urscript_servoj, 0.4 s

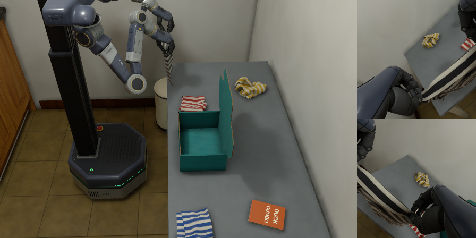R joints 20 45 -56 127 19 -115 45, 408 -66 1038, 5 1 -100, 99 15 5, 0, tips 16 44 122, 21 58 124, 4 58 124, -13 54 122, -27 57 109. L joints 48 67 -76 131 44 -97 59, 408 127 1036, 3 -1 -100, -99 14 -3, 0, tips 16 -43 121, 21 -57 124, 4 -58 124, -12 -55 122, -28 -57 109. Torso joints 610. Base. Camera 448 -1612 2044, 1 72 -69, 100 -2 0
servoj([0.3497, 0.7893, -0.9798, 2.2109, 0.3309, -2.0078, 0.7809]) # right
rq_move(255) # right
set_thumb([0.016, 0.044, 0.122]) # right
set_index([0.021, 0.058, 0.124]) # right
set_middle([0.004, 0.058, 0.124]) # right
set_ring([-0.013, 0.054, 0.122]) # right
set_little([-0.027, 0.057, 0.109]) # right
servoj([0.8350, 1.1752, -1.3255, 2.2799, 0.7685, -1.7005, 1.0380]) # left
rq_move(255) # left
set_thumb([0.016, -0.043, 0.121]) # left
set_index([0.021, -0.057, 0.124]) # left
set_middle([0.004, -0.058, 0.124]) # left
set_ring([-0.012, -0.055, 0.122]) # left
set_little([-0.028, -0.057, 0.109]) # left
set_torso([0.610])
set_base([0.000, 0.000, 0.0000])

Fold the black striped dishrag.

servoj([0.4981, 0.8082, -1.2573, 2.3239, 0.3545, -1.9790, 0.9740]) # right
set_thumb([0.017, 0.049, 0.120]) # right
set_index([0.021, 0.053, 0.123]) # right
set_middle([0.004, 0.057, 0.124]) # right
servoj([0.8934, 1.1082, -1.4650, 2.4016, 0.6611, -1.7176, 1.1086]) # left
set_thumb([0.016, -0.048, 0.119]) # left
set_index([0.021, -0.054, 0.123]) # left
set_base([0.000, 0.000, -0.0001])
